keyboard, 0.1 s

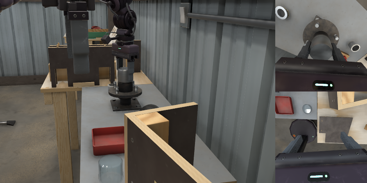R -96 82 426, -1 100 0, 31 0 -95, 110. L -46 261 991, 0 100 0, -61 0 79, 56. Base. Camera 382, 0 31 95, 100 -1 0

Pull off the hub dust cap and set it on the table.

R> a1 L> r3 x12
